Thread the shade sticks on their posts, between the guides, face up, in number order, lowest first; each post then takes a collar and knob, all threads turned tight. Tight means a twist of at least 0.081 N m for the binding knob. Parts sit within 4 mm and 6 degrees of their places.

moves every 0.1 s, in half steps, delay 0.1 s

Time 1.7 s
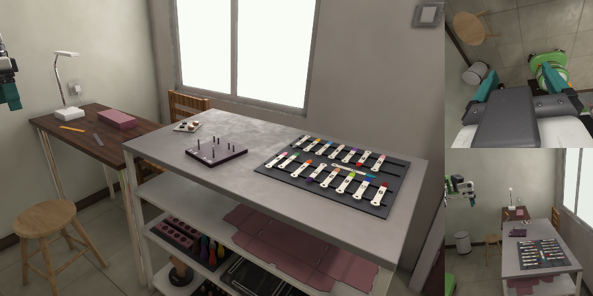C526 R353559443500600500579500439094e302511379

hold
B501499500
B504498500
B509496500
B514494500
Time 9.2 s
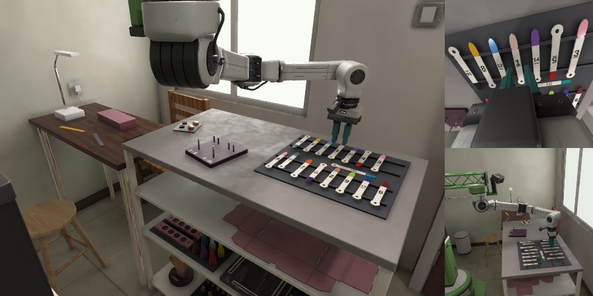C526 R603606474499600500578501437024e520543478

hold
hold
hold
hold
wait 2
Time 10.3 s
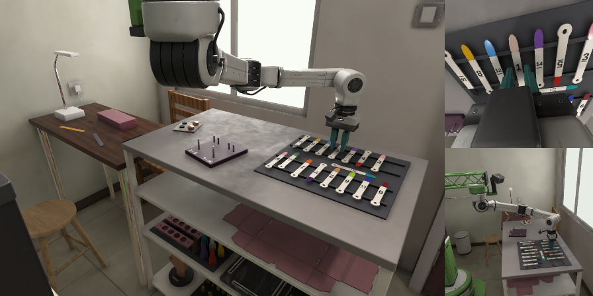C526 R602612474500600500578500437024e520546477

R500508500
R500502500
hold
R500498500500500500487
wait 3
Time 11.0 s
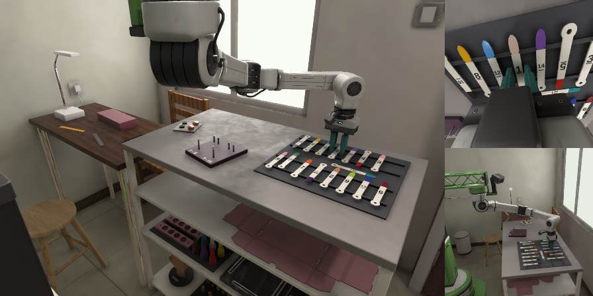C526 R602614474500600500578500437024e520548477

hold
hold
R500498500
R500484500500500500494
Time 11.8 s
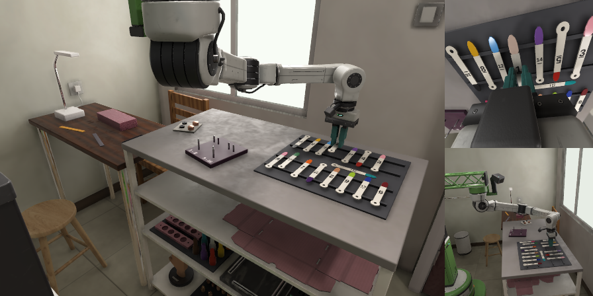C526 R600606475500600500578500437015e518545478

R413450512498504500500
R395472515498504500500
R389488516500506500500
R385500514500506502500
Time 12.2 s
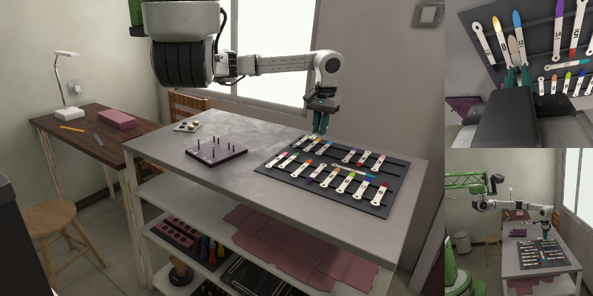C526 R582597477501600500576499434015e502540484

R385502514500506502500e388500506
R385500516498504502500
R385500516498504502500
R385500514498506500500
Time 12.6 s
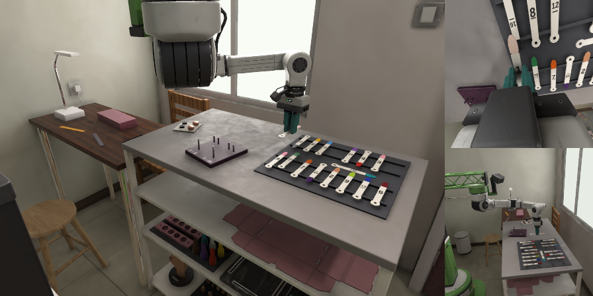C526 R557597481500600500573500432015e478541486

R385500514500506500500e388494476
R387500516500506502500
R387500516
R387500516500504500500
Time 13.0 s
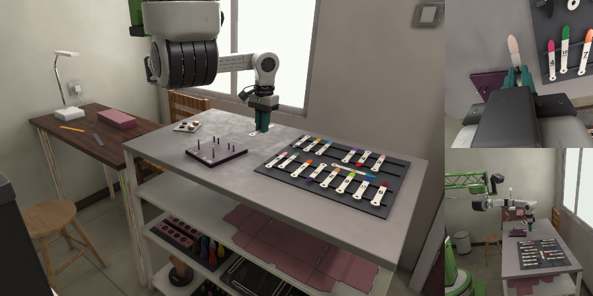C526 R533597484500600500570500428015e454541481

R387500516500506500500
R387500516500506502500e404488443
R389500514500506502500e412482440
R405500511
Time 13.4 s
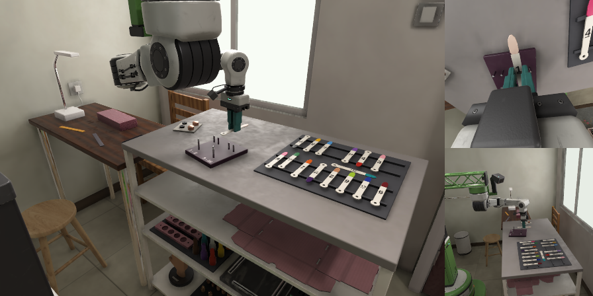C526 R509597488500600500567500426015e431540470

R424504509498502500500
R450508508498502500500
R470510504500502500500
R488510503
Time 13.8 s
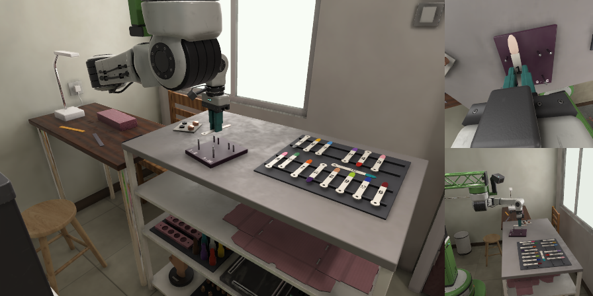C526 R495598490500600499565499424015e419539459

R496508500
R500506500
hold
hold
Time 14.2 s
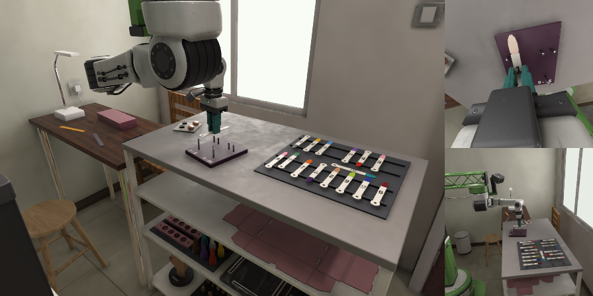C526 R494600490500600500565500424015e418540458

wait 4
R498500500
R494502500
R490504501
R488504501
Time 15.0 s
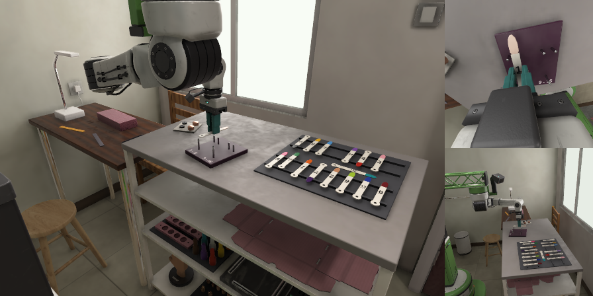C526 R493600490500600500565500424015e417540458

R488504503
R490504503
R490504503
R492506501
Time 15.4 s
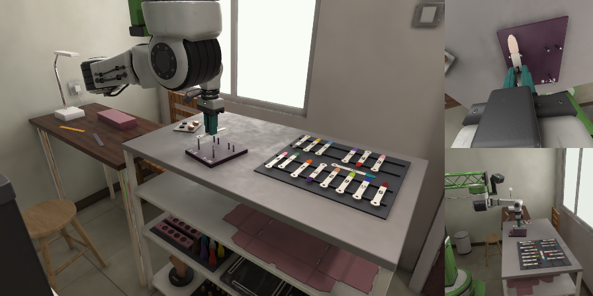C526 R491601491500600500565500424015e416541456

R496508500
R500510500
R500512500
R500512500
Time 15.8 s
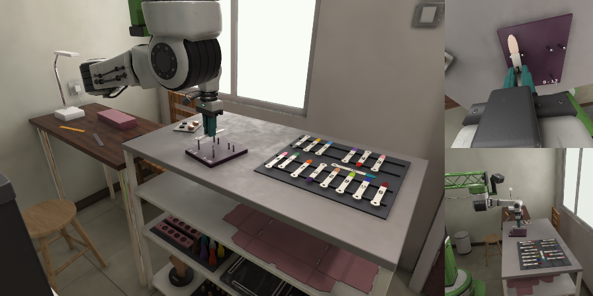C526 R490603491500600500565500424015e416542455

R500510500
R500510500
R500512498
R500512498
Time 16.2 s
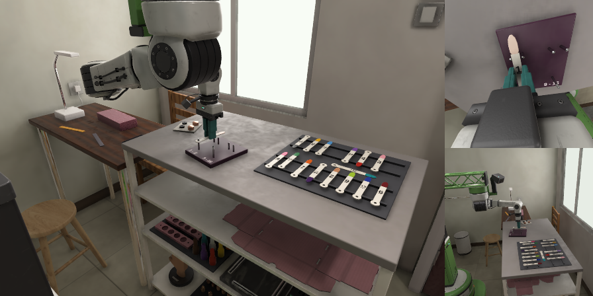C526 R490606491500600500565500424015e416543455

R500510500
R500510500
R500510500
R500512500
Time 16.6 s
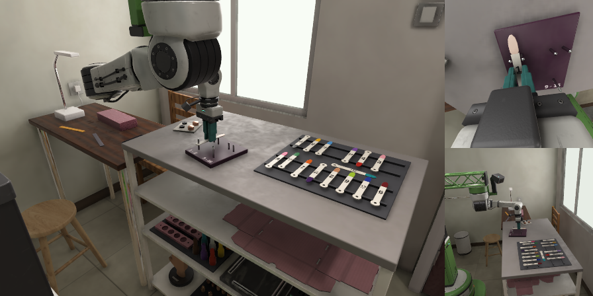C526 R490608491500600500565500424015e416544454

R500512500
R500510500e500496502
R500510500e500496502
R500510500e502504500
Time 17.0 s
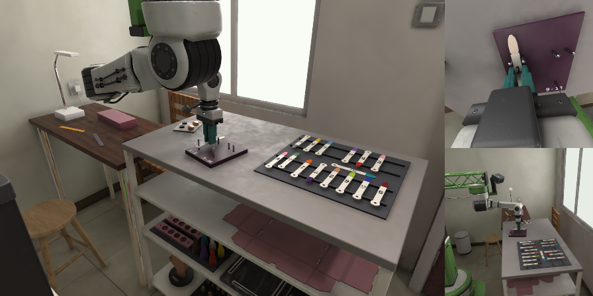C526 R490611491500600500565500424015e416545454

R500512498
R500512498
R500510500
R500510500
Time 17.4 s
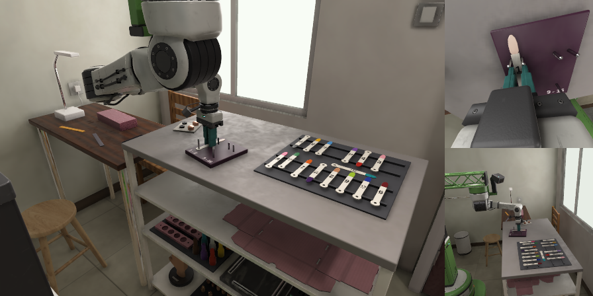C526 R490613491500600500565500424015e416546454

R500500500
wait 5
R500500500500500500510
R500500500500500500509
hold
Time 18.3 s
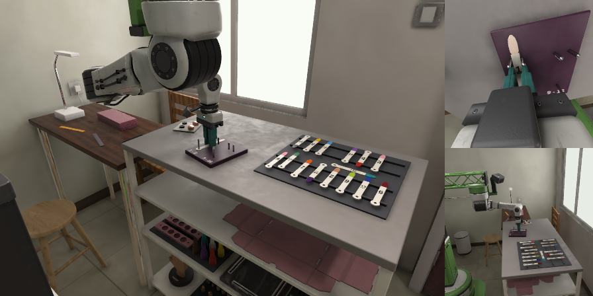C526 R490613491500600500565500424015e416547454

hold
hold
hold
R500484500
R500468500
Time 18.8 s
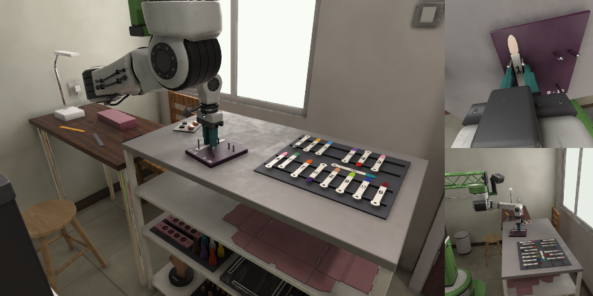C526 R490613491500600500565500424024e416547454

R506448496
R519436489
R546440473500498500500
R571456455500496500500e539482545
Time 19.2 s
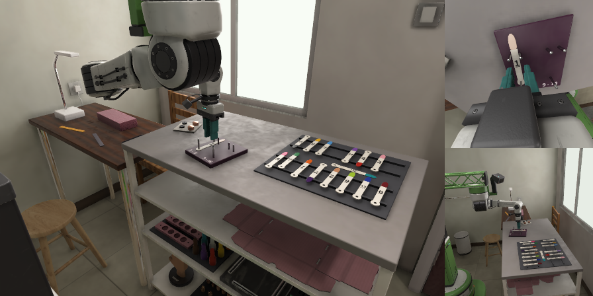C526 R492603490500600500565500424024e416542456

R586476444500494500500e554498552
R590492441e566512553
R592500441500496500500e576516555
R594500441500494500500
